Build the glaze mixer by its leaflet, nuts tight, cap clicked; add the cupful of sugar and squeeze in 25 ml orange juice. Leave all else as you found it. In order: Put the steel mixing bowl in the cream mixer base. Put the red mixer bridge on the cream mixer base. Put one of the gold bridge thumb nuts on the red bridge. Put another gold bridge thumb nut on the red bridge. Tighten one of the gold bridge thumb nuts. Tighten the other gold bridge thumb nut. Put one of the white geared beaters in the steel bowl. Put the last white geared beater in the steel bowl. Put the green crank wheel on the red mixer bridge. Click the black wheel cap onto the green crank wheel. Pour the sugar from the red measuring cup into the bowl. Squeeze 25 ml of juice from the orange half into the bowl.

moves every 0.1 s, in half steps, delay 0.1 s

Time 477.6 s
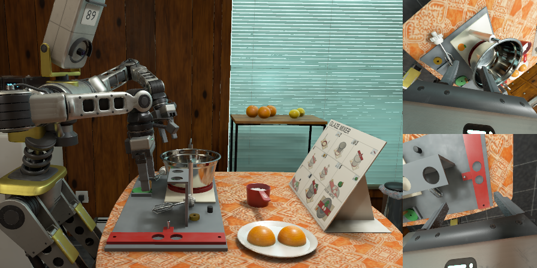C511 R464576489512599501503500400106e402523443 L466572613529592473567460437050e411507690

R540574480499500494500 L494470591
R531556485500500496500 L496476571
R521538492500500496500 L496484551
R512518497 L498492526
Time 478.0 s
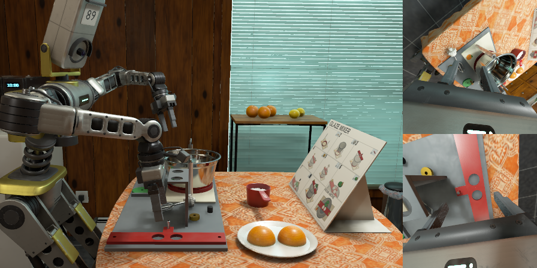C511 R473595484516599500503500400106e406525444 L464564634529592472567460437050e395516698

hold
R502500500
hold
R502504500
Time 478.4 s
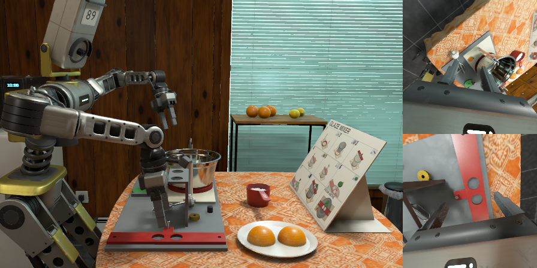C511 R475597484517598500503500400106e407525445 L464563638529592473567461437050e393518699

R506522501
R510540501
R510550501
R508548501
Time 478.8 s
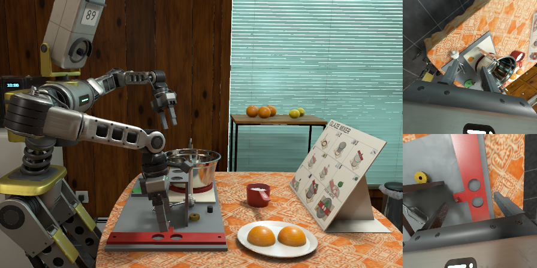C511 R476601484517598500503500400106e409525446 L464563638529592473567461437050e393517699

R506538499e512516503
R504526500
R502514500
hold
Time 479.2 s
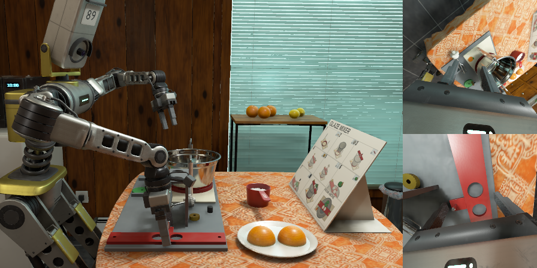C511 R477610484517599500503500400106e413528447 L464563638529592473567461437050e393517699

hold
R500502500500500500460
R500502500500500500460
R500502500500500500460
